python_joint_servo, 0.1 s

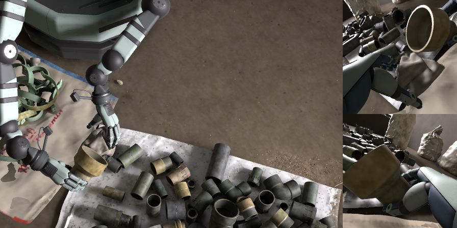R joints 61 39 55 30 -37 -33 -37, 619 -321 40, 17 59 -79, 95 13 30, 61, tips 11 5 105, 18 77 105, 4 78 105, -10 71 102. L joints 58 -15 86 53 27 56 -29, 518 -198 30, 15 -43 -89, -94 -34 1, 81, tips 13 10 103, 18 -89 104, 4 -90 105, -10 -90 102. Torso joints 7. Camera 1270 -481 1555, -41 30 -86, 49 87 7
right.servo_j([1.064, 0.680, 0.959, 0.531, -0.645, -0.570, -0.640])
right.gripper.move(0.061)
right.move_thumb(0.011, 0.005, 0.105)
right.move_index(0.018, 0.077, 0.105)
right.move_middle(0.004, 0.078, 0.105)
right.move_ring(-0.010, 0.071, 0.102)
left.servo_j([1.020, -0.263, 1.509, 0.924, 0.469, 0.972, -0.504])
left.gripper.move(0.081)
left.move_thumb(0.013, 0.010, 0.103)
left.move_index(0.018, -0.089, 0.104)
left.move_middle(0.004, -0.090, 0.105)
left.move_ring(-0.010, -0.090, 0.102)
torso.move(0.007)

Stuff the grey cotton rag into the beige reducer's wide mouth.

right.servo_j([1.064, 0.681, 0.960, 0.532, -0.645, -0.571, -0.639])
right.gripper.move(0.046)
right.move_thumb(0.015, 0.033, 0.101)
right.move_index(0.017, 0.059, 0.105)
right.move_middle(0.003, 0.067, 0.104)
right.move_ring(-0.010, 0.072, 0.102)
left.servo_j([1.014, -0.272, 1.491, 0.899, 0.451, 0.955, -0.507])
left.move_thumb(0.013, 0.011, 0.103)
left.move_index(0.017, -0.089, 0.104)
left.move_middle(0.004, -0.089, 0.105)
